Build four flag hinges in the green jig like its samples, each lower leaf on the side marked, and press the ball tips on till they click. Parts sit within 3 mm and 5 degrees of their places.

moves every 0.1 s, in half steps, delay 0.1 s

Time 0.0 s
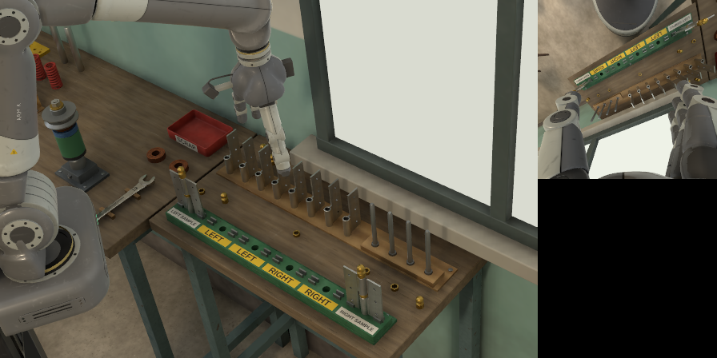C541 R467759571500600500470500596152t500408676i530590678m500590678r470590678e381657533

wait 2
R500502500e502494501
Re506486502
Re508480503
Re508478501
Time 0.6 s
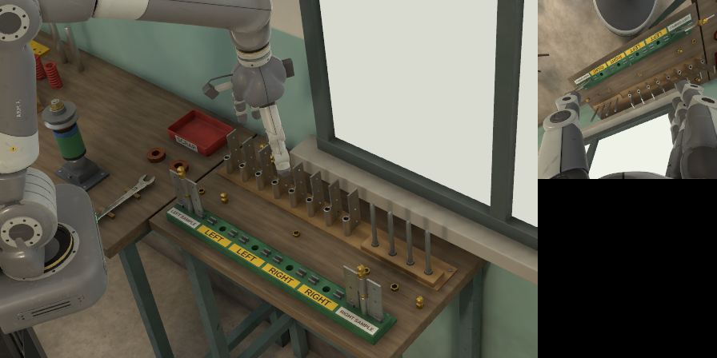C541 R467759571500600500471500596152t500408676i530590678m500590678r470590678e382656533

Re510474501
Re511468504
Re513464505
Re516464503
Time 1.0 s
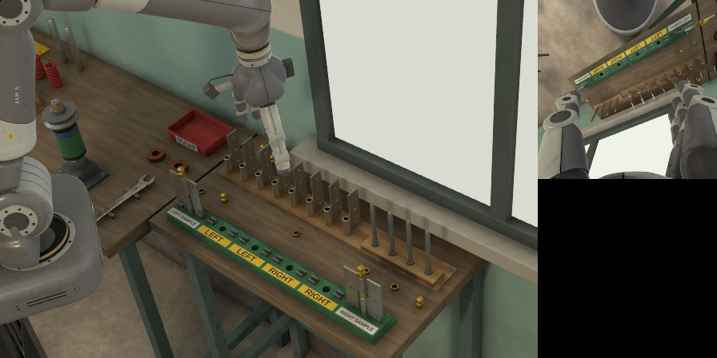C541 R467759571500600500471500596152t500408676i530590678m500590678r470590678e384650534

Re516464503
Re518466504
Re518466504
Re515468505
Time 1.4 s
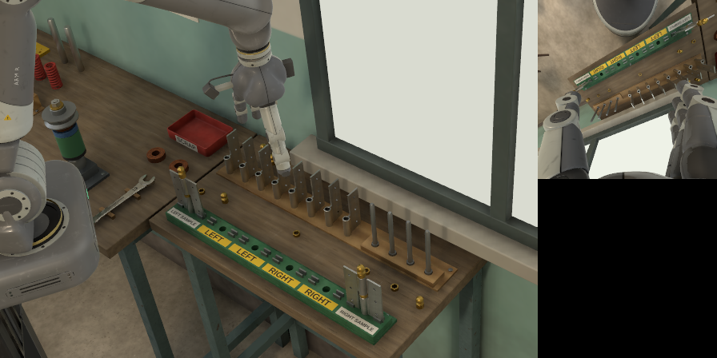C541 R467759571500600500470500596152t500408676i530590678m500590678r470590678e388642535

Re513472505
Re512476502
R500498500e510480501
Re508484503
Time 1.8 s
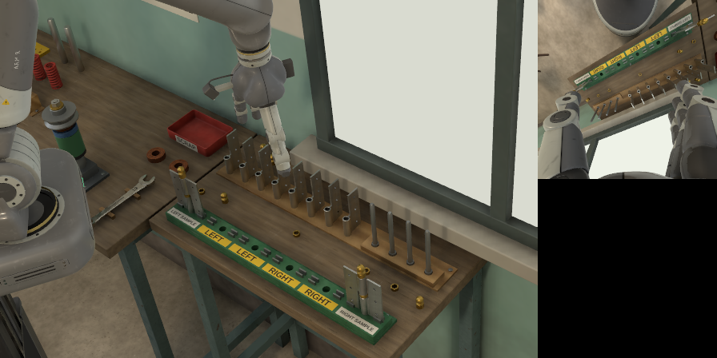C541 R467759571500600500470500596152t500408676i530590678m500590678r470590678e392636536

hold
hold
hold
hold
hold
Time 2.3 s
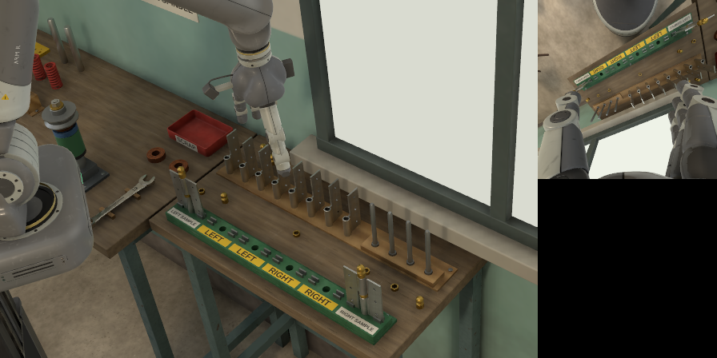C541 R467759571500600500470500596152t500408676i530590678m500590678r470590678e393634536

hold
Ri500505498r500505498
Ri500516492r500516492
Ri500522488r500522488
Ri500523486r500523486
Ri500516489r500516489
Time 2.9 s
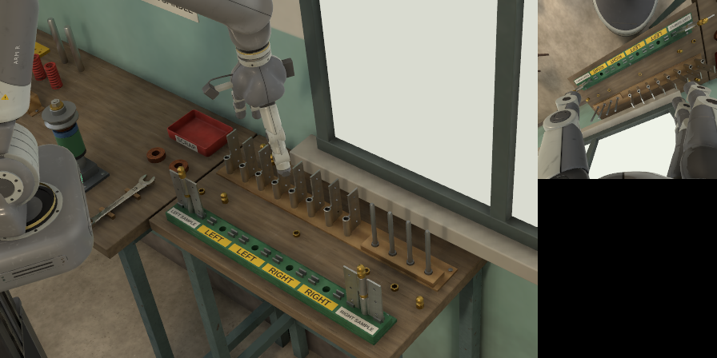C541 R467759571500600500470500596152t500408676i530604672m500590678r470604672e393634536

Ri500513490r500513490
hold
hold
R511498512500494500500t500503500i500502498m500497500r500502498
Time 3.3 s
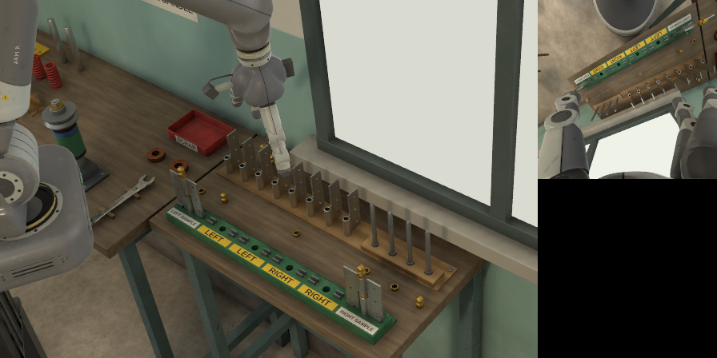C541 R467759571500600500470500596152t500407676i530623659m500590678r470623659e393634536

R522500527502486501500t500512500m500489500
R532502536504476501500m500489500
R536504538504470501500t500510499m500490499
R534508537504466501500t500508499m500490499
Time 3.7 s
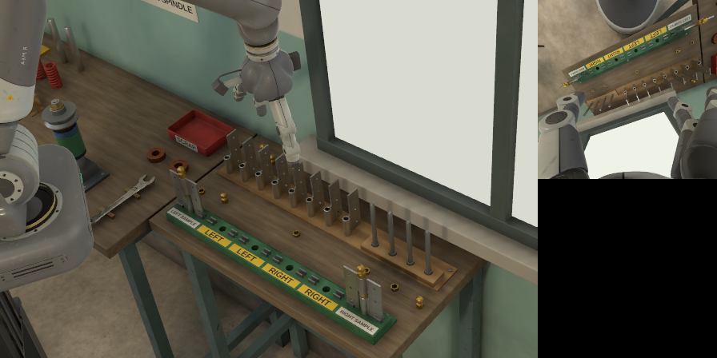C541 R471759576499600501460499592140t500417677i530624657m500580679r470624657e397636537

R532512536504466501500t500507500m500489500
R531520534504466501500t500507500m500488500
R527526531504468501500t500507500m500488500
R522530522504472501500t500507500m500488500
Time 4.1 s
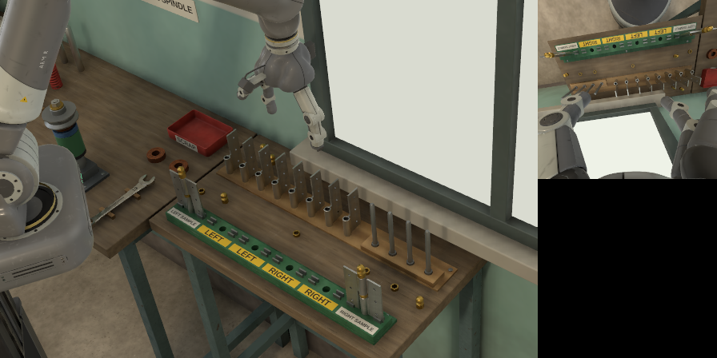C541 R478762584497600503437496578119t500425676i530625657m500567678r470625657e407641540

R514530515502478501500t500508500m500488500
R507526509502486501500t500508499m500488500
R501518503t500509500m500488500
R500508500t500509500m500488500
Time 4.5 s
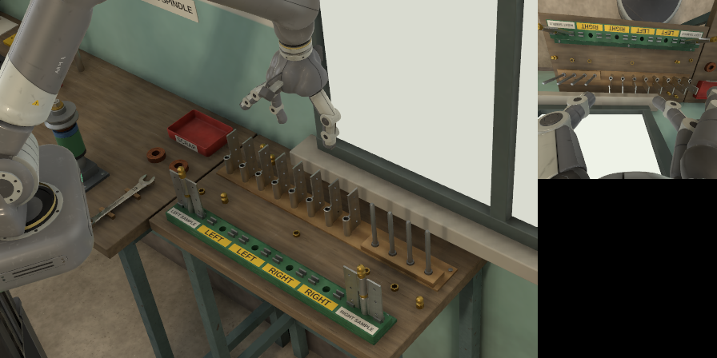C541 R482768588495600504425493566096t500434676i530625657m500553678r470625657e415646541

Rt500510500m500488500
R500500500500500500500t500510500m500488500
Rt500510500m500488500
Rt500511500m500488500
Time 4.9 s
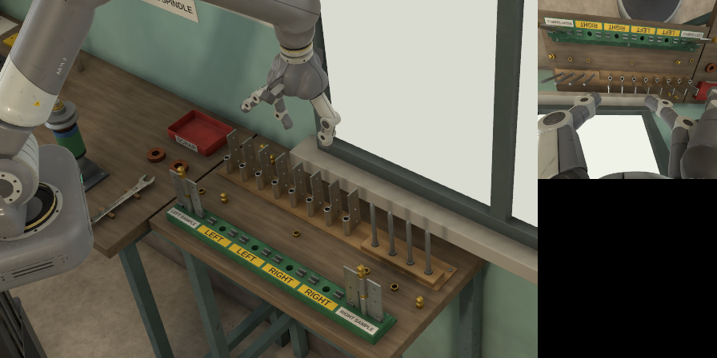C541 R482769588495600504425493566071t500444676i530625657m500538678r470625657e415647541

Rt500511500m500488500
Rt500512500m500495500
Rt500512500m500495500
Rt500512500m500496500
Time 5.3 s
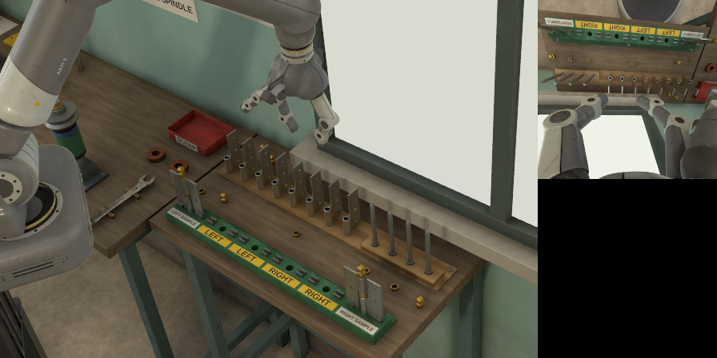C541 R482769588495600504425493566046t500456676i530625657m500525678r470625657e415647541

Rt500513500
Rt500513500
Rt500508498i500498502m500488496r500498502
Rt500503500i500501500m500499500r500501500
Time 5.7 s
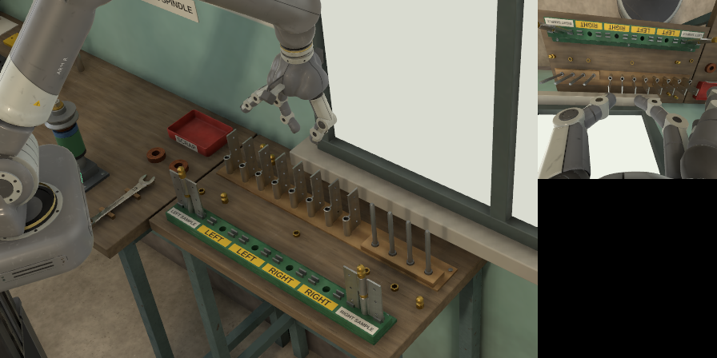C541 R482769588495600504425493566028t500470676i530625657m500522678r470625657e415647541

R505496498t500507498i500499501m500493498r500499501
R516488491500496500500t500502501i500500499m500506502r500500499
R534486482500490500500i500501499r500501499
R554494472500478500500i500503497r500505496
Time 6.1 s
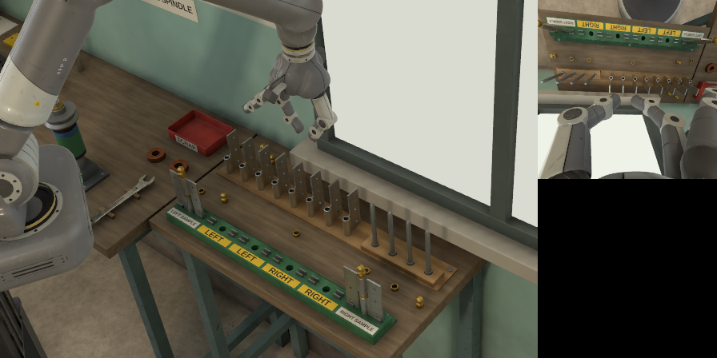C541 R484768588495600504424493565016t500477675i530622660m500516677r470622660e415647541

R569506465500468500500i500503497
R574520462500462500500i500504496r500502498
R570536463500460500500
R560554466500460500500
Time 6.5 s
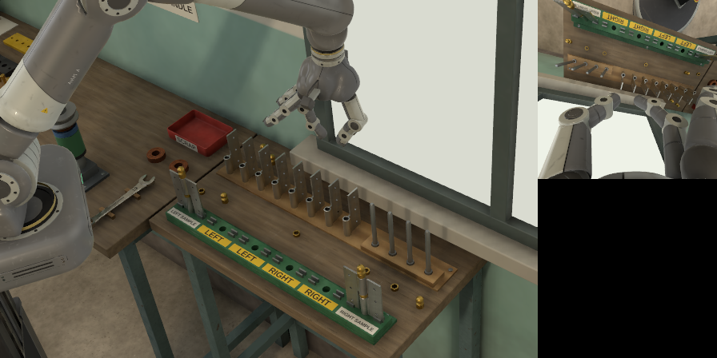C541 R498769580494600503411493546022t500476676i530621661m500521678r470625656e425654538

R550566473501460498500
R540576482501460498500
R528578486501462498500
R516578491501466498500
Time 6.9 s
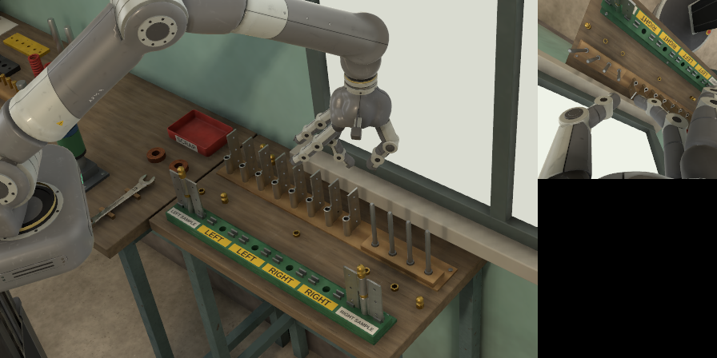C541 R509783574492600501402492516022t500476676i530621660m500521678r470625656e437667535

R510568495501472498500e529540491
R503556497499484497500e524534487
R501542498499494497500
R499528502
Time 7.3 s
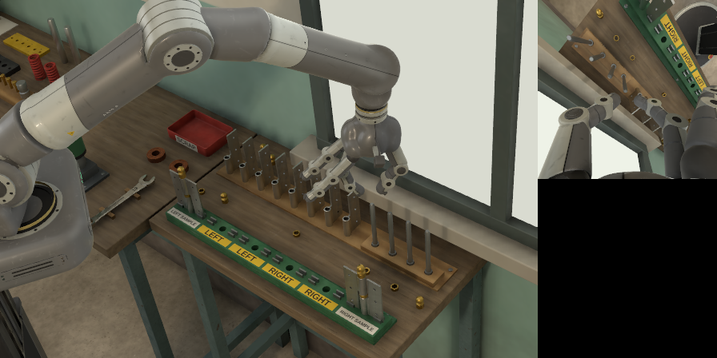C541 R512799573493600499400493495022t500476676i530621660m500521678r470625656e443677533

R499514502
hold
hold
hold
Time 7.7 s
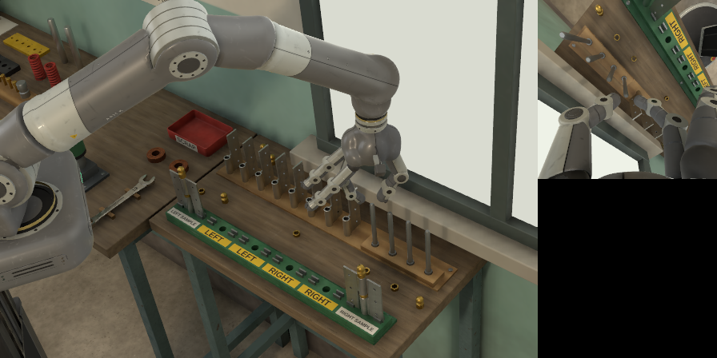C541 R512803573493600499400493494022t500476676i530621660m500521678r470625656e445679533

R500514500
R500526500
R502532501502500501500
R501528503t500505500i500503497m500496500
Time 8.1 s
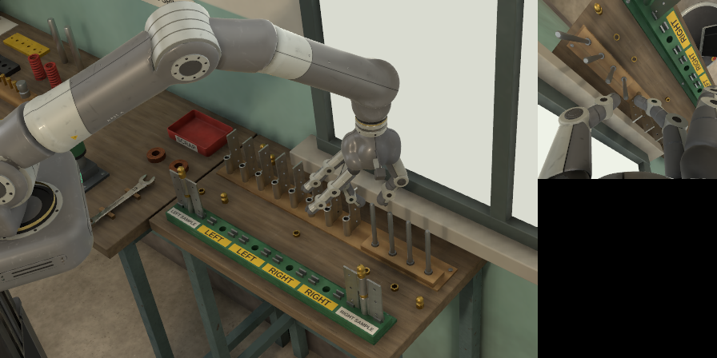C541 R512806573493600499400493494022t500476676i530621660m500521678r470625656e445681534

R499522502t500506500m500495500
R500512500t500506500m500495500
R500506500t500506500m500495500
Rt500506500m500495500
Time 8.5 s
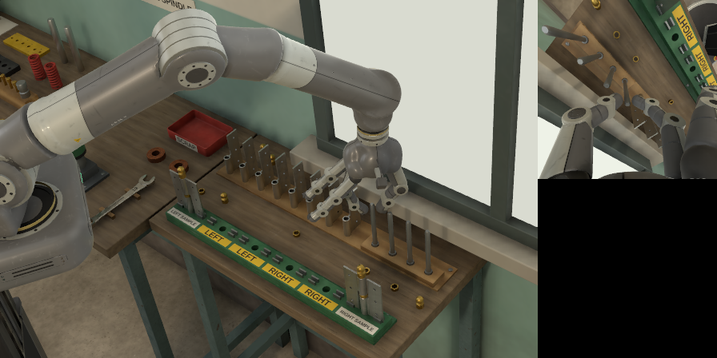C541 R512811573493600500400493494013t500481676i530621661m500517678r470625656e447684534

R500502500t500506500m500495500
Rt500502499m500498499
Rt500505497i500503497m500492496r500497502
Rt500509496i500499501m500485493r500493506
R498496499t500511495i500495504m500481492r500493506
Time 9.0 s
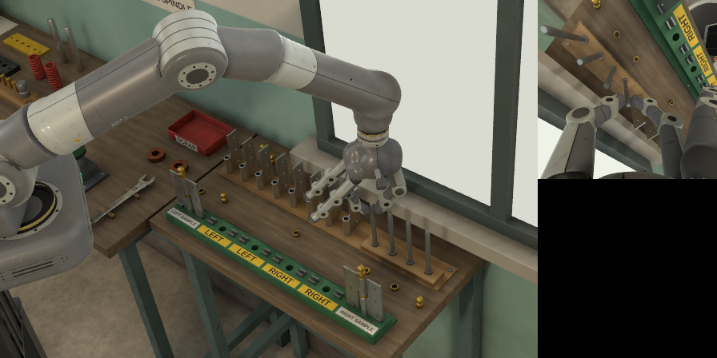C541 R512811573493600500400493494006t500485676i530620661m500514678r470624657e447684534

R498478499i500493505m500482492r500492506
R499456497t500511495i500492506r500492506
R486436485i500492505r500492506
R471430467i500492505r500492505
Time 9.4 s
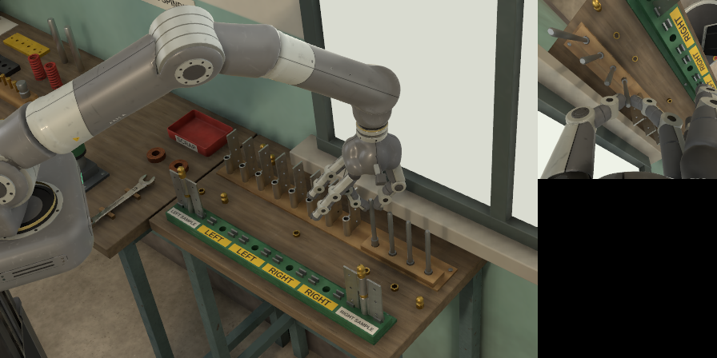C541 R512807573493600500400493494004t500486676i530613667m500513678r470615665e446681533

R455442446i500494504r500492505e464436452
R441462433i500493504r500492505e463444436
R436484427501500503500r500492505
R434500427501500504500i500497502r500492504e467466442
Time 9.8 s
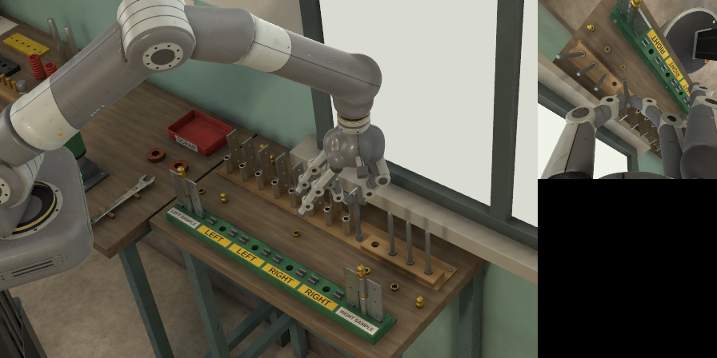C541 R502794562494600500400494494004t500486676i530605672m500513678r470605671e437667523

R437514432i500497501e476478441
R446526437
R463536455i500499500r500497501
R476540477i500497501r500497501
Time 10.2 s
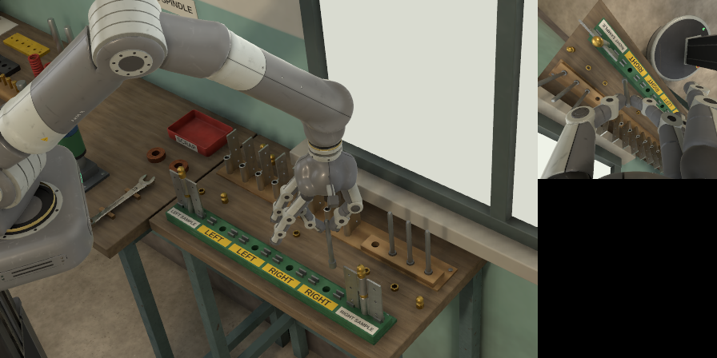C541 R489797546493600501400493494004t500486676i530599675m500513678r470597675e431660511

R491534490
R499522496i500496502
hold
R500502500
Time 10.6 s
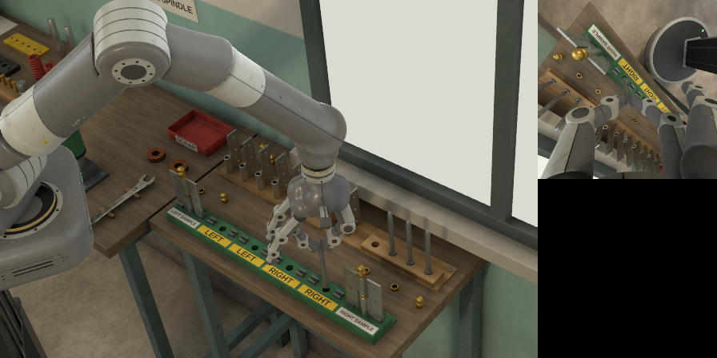C541 R486805543492600501400492494004t500486676i530596676m500513678r470595676e433663509

hold
hold
hold
hold
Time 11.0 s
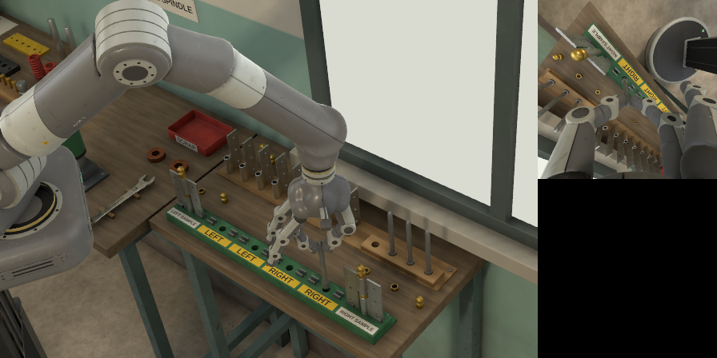C541 R486805543492600500400492494004t500486676i530595676m500513678r470595676e433663509

R498502499
R498504499
R501504498
R500504500
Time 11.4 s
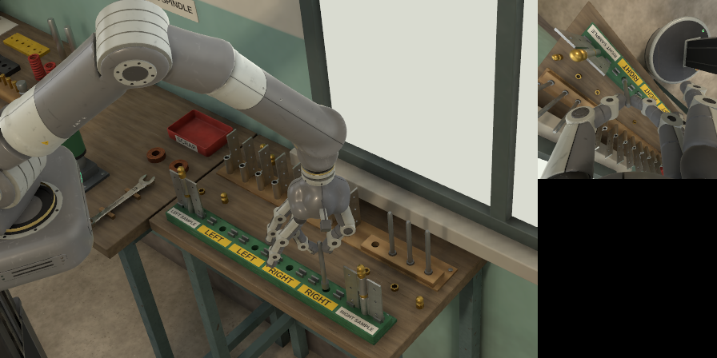C541 R486805543492600500400492494004t500486676i530595676m500513678r470595676e433664509

R500508500
R500510500
R500510500
R500510500
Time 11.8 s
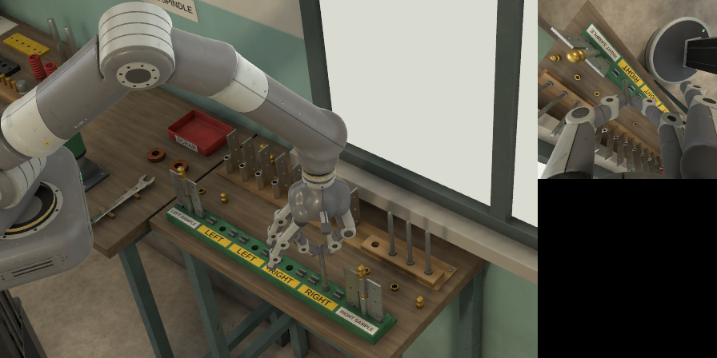C541 R486807543492600500400492494004t500486676i530595676m500513678r470595676e434665510

R500510500
R500510500
R500510500
R498510499
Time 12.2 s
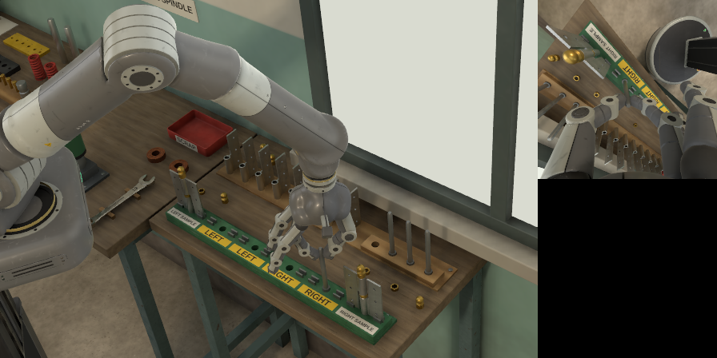C541 R486810543492600500400492494004t500486676i530595676m500513678r470595676e435666510

R498506499
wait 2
Rt500507497m500488495
R500498500t500502499m500497499
Rt500499500m500501500
R500494500t500498500m500502500
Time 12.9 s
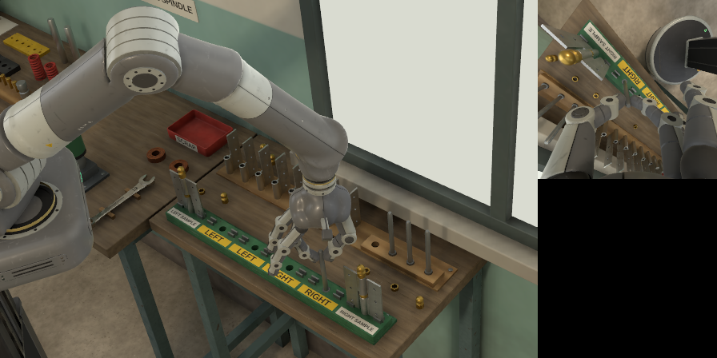C541 R486811543492600500400492494005t500485676i530595676m500514678r470595676e436667510

R500474500t500497500m500503500
R503454503t500494500i500504498m500505500r500504498
R517438512t500493500i500516491m500506500r500515492
R536430523i500522487m500504500r500517491
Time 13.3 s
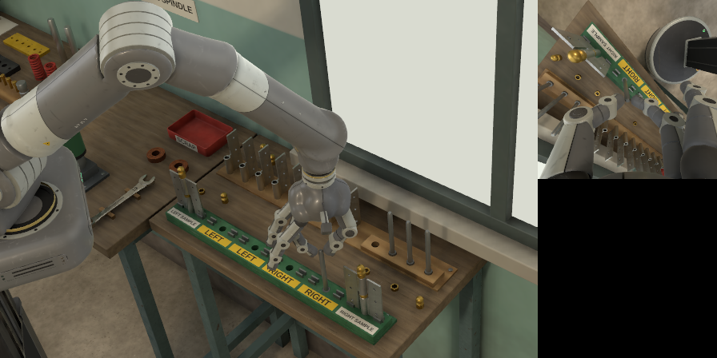C541 R486806543492600500400492494012t500482676i530595676m500517678r470595676e433664510

R559444537i500521486r500520487
R576466550i500514489r500516489
R583486554498500499500i500508493r500511492
R585500555i500505496r500507495
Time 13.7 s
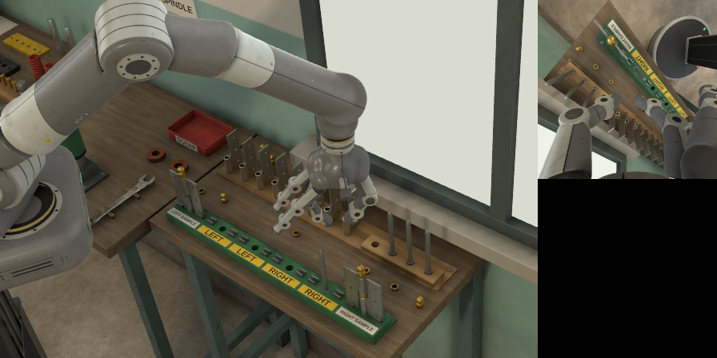C541 R498793551492600501400492494021t500477676i530619662m500521678r470618663e435664514

R581514553
R574526549i500501499e541570535
R554536533499500496500r500501499e535564521
R533540520r500502498
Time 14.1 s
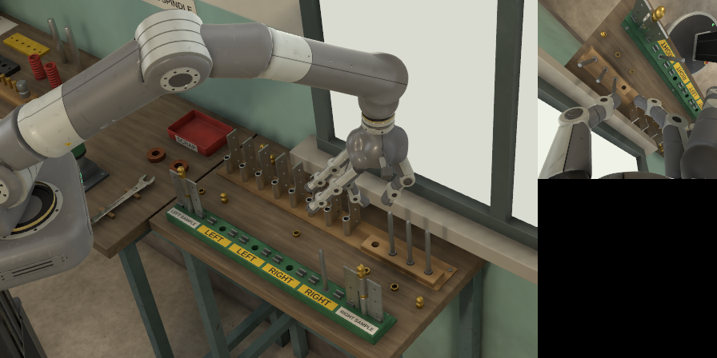C541 R516796563492600500401492494021t500477676i530624658m500521678r470623659e445679523

R514532509i500501499
R503522503
R500512500r500503497
hold
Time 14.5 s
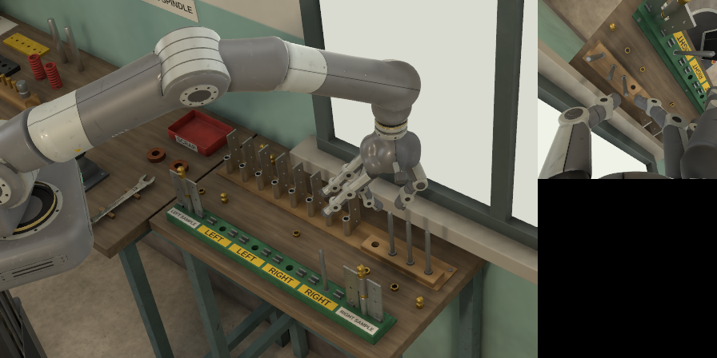C541 R520803566493600499400493494021t500477676i530624657m500521678r470622659e448686525

hold
hold
R501512498
R501526498
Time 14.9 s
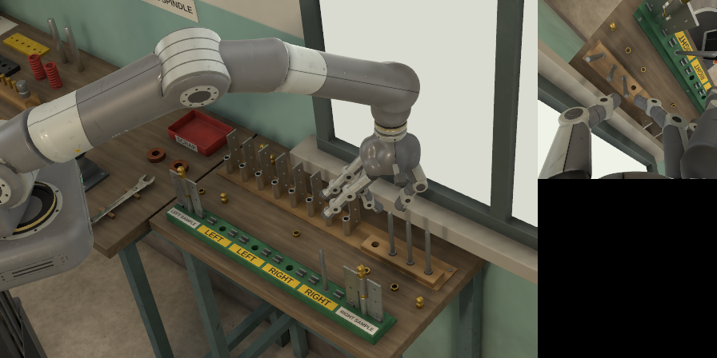C541 R520803565494600499400494494021t500477676i530624657m500521678r470622659e448686525

R500532500
R500528500502500501500t500504500m500496500r500503498
R500520500t500505500m500495500
R501512498t500505500m500495500
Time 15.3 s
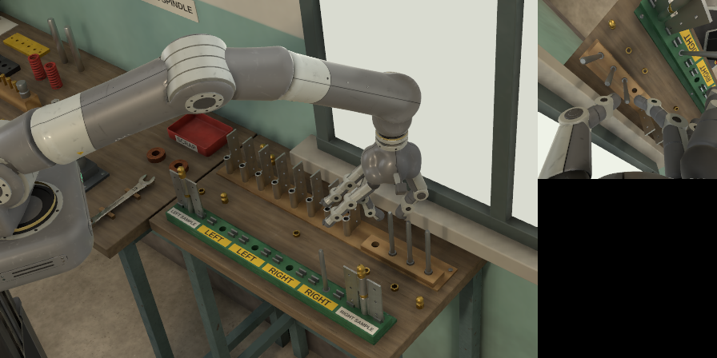C541 R520809565493600500400493494020t500477676i530624657m500521678r470623659e450690525

R501506498t500505500m500495500
R500502500t500505500m500495500
Rt500505500m500495500
R500500500t500501500m500498500
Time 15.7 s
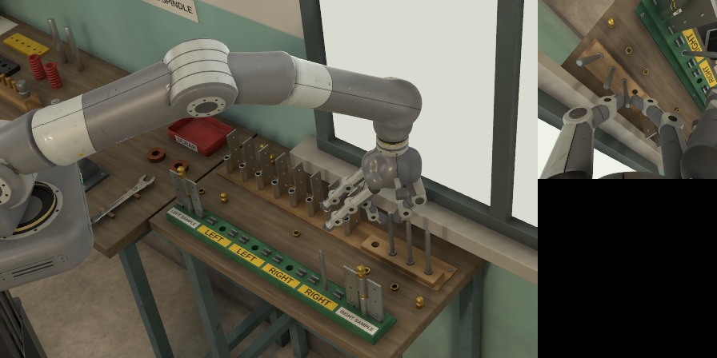C541 R520811565493600500400493494008t500483676i530624657m500515678r470624657e450691525

Rt500503498i500499501m500493497r500498502
Rt500507497i500494505m500487494r500493506
R500496500t500511495i500493506m500482492r500493506
R500478500i500492506r500492506
R496456501t500511496i500492506r500492506
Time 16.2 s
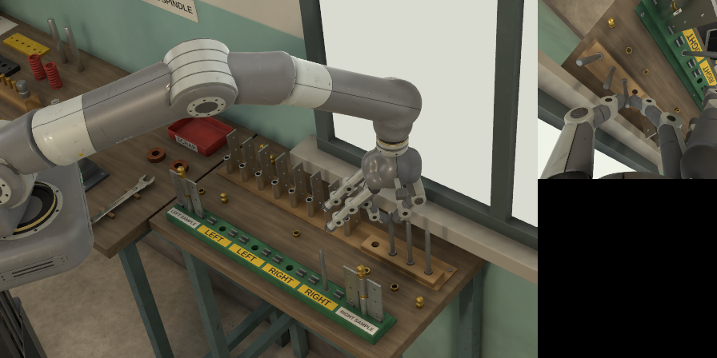C541 R520811565493600500400493494005t500484676i530620661m500512678r470619661e450691525

R473438497i500492506r500492506
R449434493i500492505r500492505
R427446492i500492505r500492505
R410464492i500492505r500492505
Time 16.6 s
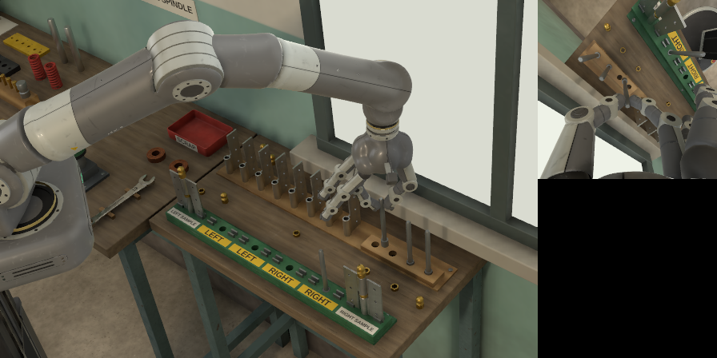C541 R515799565494600500400494494004t500485676i530610668m500512678r470610668e445680522

R400480491i500492505r500492505
R398490490501500504500i500492504r500492504
R398498490i500493504
R402506489i500494503r500496502
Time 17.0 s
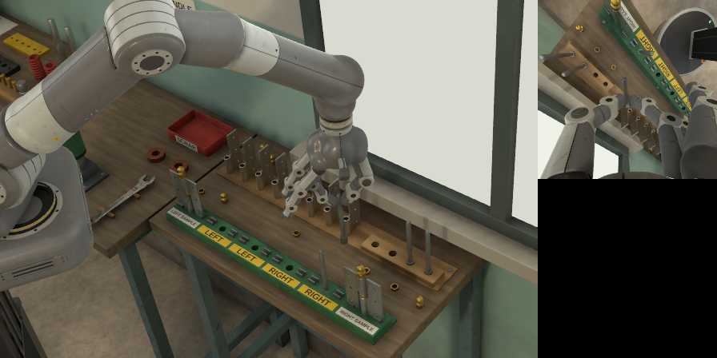C541 R493794563493600501400493494004t500485676i530601674m500512678r470600674e435664518

R406516491r500497501
R412524491
R437532493
R461538495
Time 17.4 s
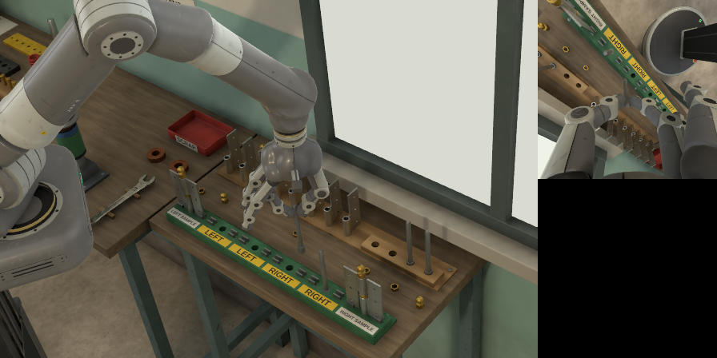C541 R472797560493600501400493494004t500485676i530595676m500512678r470595676e427655516

R484534499
R496522501
R498510499499500502500
hold
